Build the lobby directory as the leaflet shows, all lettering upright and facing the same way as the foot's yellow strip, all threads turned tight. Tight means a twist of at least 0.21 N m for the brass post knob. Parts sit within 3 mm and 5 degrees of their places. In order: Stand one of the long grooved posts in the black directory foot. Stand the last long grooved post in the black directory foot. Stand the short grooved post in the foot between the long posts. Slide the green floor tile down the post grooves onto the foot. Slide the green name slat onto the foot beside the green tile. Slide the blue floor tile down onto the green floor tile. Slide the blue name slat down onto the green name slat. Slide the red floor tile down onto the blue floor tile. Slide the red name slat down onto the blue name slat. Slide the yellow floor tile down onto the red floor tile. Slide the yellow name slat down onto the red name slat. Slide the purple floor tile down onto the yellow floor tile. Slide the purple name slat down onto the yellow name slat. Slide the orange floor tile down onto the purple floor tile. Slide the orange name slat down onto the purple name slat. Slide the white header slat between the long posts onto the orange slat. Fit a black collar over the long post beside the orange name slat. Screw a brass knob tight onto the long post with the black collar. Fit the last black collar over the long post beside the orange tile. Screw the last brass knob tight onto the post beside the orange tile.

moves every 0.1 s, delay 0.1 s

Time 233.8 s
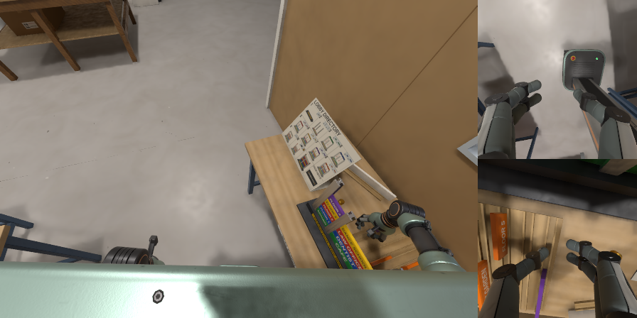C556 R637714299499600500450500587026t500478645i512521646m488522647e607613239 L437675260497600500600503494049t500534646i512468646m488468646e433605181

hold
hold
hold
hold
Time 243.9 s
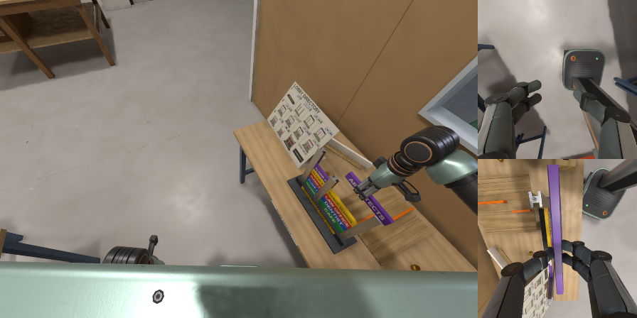C556 R599637311500600500408500461005t500488645i512511646m488511646e629588238 L437675260497600500600503494049t500534646i512468646m488468646e433605181

hold
hold
R499505497
R500513498
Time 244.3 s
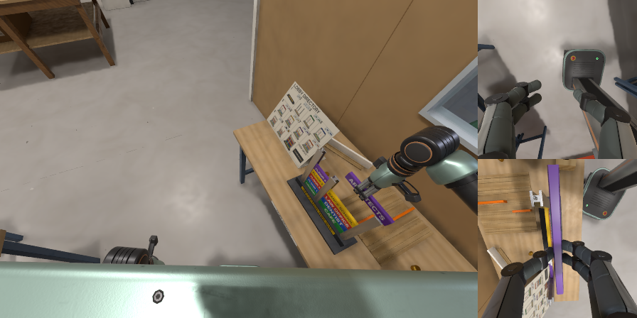C556 R599637311500600500408500461005t500488645i512511646m488511646e629588238 L437675260497600500600503494049t500534646i512468646m488468646e433605181

R501514499500499500500
R501511500
R500506500
hold
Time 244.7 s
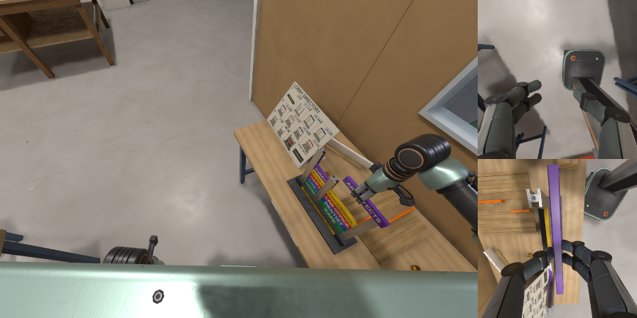C556 R599643310500600500408499460005t500488645i512511646m488511646e627592236 L437675259497600500600503494049t500534646i512468646m488468646e433605181

hold
R499498499
hold
hold
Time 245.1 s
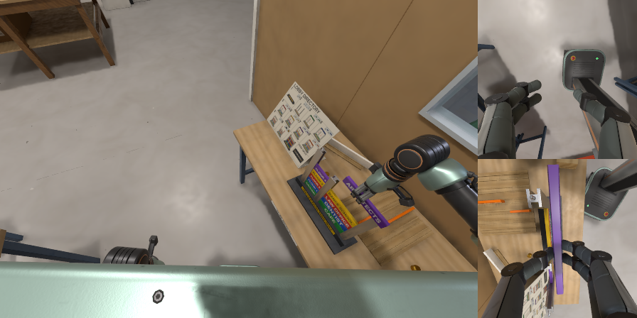C556 R599643310500600500408500460005t500488645i512511646m488511646e627592236 L437675260497600500600503494049t500534646i512468646m488468646e433605181

hold
hold
hold
R500498500
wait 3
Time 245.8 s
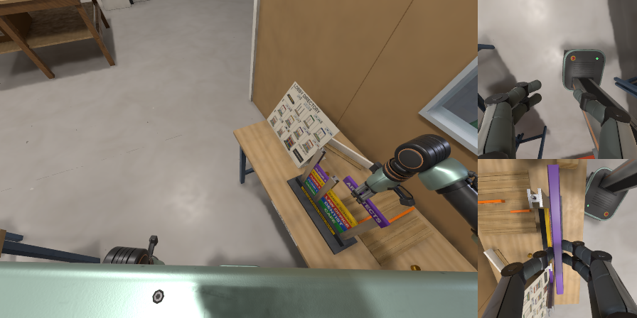C556 R600643310500600500408500460005t500488645i512511646m488511646e627592236 L437675260497600500600503494049t500534646i512468646m488468646e433605181

R502502516498500501500t500522489
R505505530497500503500
R508507527497500503500
R512507516
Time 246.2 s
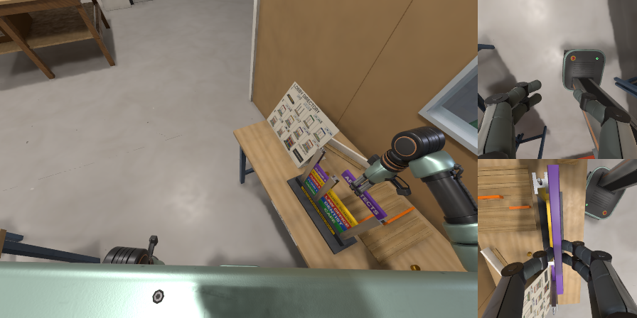C556 R602644319496600497408496460006t500488645i512511646m488511646e619602243 L437675260497600500600503494049t500534646i512468646m488468646e433605182

R508506505
R503504500
R500503498
R499504498
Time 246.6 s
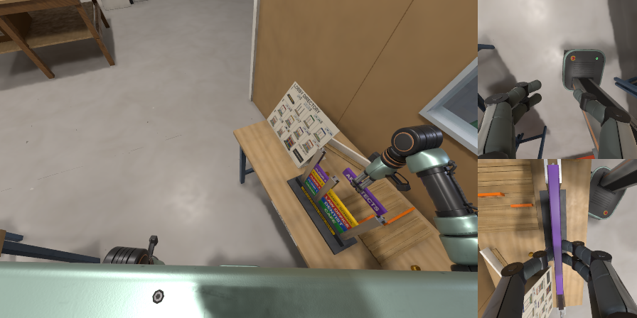C556 R605647321496600496408495460006t500488645i512511646m488511646e616605246 L437675260497600500600503494049t500534646i512468646m488468646e433605181

R498506499
R498507500
R499504500
hold
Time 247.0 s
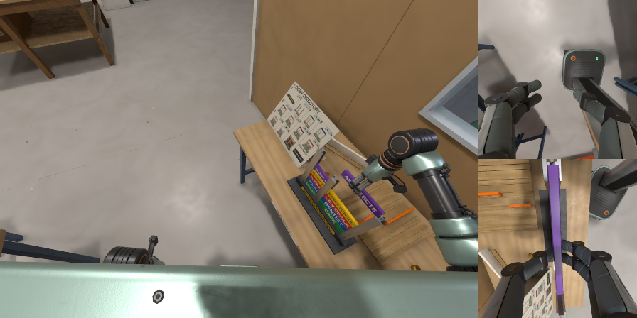C556 R605650321497600496408495460006t500488645i512511646m488511646e615606246 L437675260497600500600503494049t500534646i512468646m488468646e433605181

hold
hold
hold
R500511498
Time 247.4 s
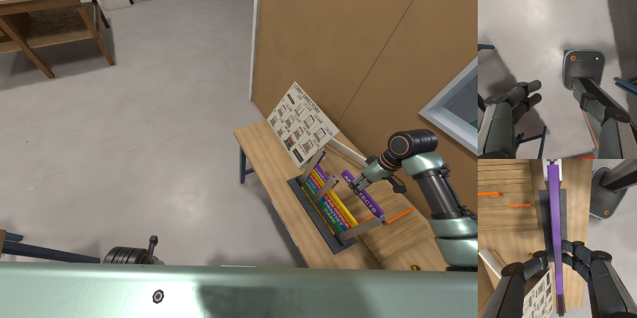C556 R605650321497600496408495460006t500488645i512511646m488511646e615606246 L437675260497600500600503494049t500534646i512468646m488468646e433605181

R500523497
R500524497
R499519498
R499514500
